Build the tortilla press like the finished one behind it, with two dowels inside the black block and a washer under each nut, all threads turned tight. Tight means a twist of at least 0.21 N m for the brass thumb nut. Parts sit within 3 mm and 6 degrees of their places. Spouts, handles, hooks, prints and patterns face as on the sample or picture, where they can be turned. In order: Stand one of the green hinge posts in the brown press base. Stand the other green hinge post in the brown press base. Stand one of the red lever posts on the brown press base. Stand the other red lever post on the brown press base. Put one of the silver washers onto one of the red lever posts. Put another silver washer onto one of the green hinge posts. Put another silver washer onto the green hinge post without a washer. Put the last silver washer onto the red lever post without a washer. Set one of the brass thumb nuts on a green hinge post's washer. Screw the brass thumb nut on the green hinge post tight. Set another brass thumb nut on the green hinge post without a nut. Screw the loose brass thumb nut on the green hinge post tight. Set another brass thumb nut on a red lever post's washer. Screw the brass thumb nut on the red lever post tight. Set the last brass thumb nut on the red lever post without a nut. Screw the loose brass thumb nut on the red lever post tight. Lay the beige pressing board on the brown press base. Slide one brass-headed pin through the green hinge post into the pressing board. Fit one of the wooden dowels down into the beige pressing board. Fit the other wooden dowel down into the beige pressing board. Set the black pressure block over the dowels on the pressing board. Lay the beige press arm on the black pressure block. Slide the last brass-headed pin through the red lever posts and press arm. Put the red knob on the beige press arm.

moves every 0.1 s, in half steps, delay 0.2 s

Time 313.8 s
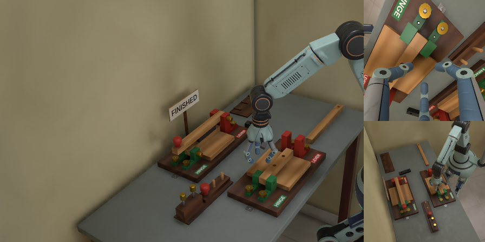C531 R543753589495600503410494543052t500466647i529517646m470517647e619646588

R399488450508442514500
R398488452506442516500
R398486452505446515500
R401486454503450514500
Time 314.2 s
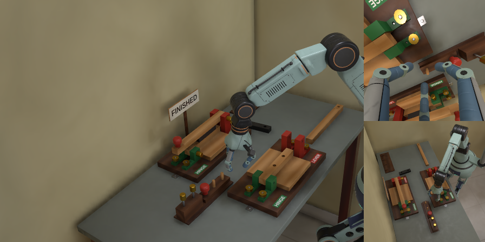C531 R520749577484599505401484501052t500466647i529517646m470517647e607654584

R410488459501458513500
R419490463500466512500
R429492467501474510500
R439498473500482507500
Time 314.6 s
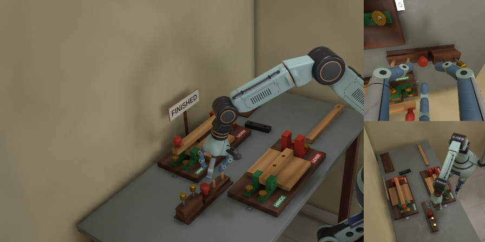C531 R499746567474597500409476466052t500466647i529517646m470517647e596664580

R455508481500488504500
R474520488
R487522494
R494514498
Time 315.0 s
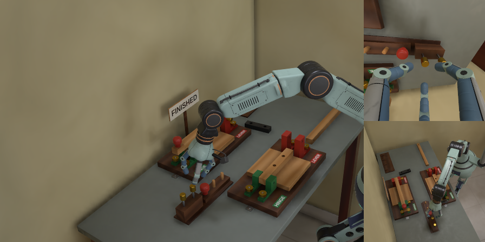C531 R487747561471596497415473455052t500466647i529517646m470517647e589673578

R499504502
hold
R500500500
hold
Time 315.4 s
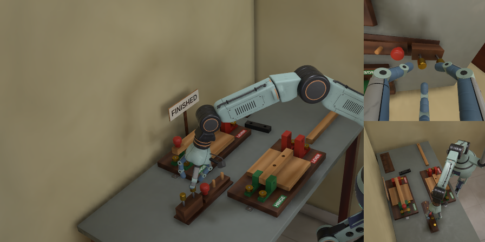C531 R486749561470595497415472455052t500466647i529517646m470517647e588674578

hold
hold
R500512500
R500524500500498500500
R500528500
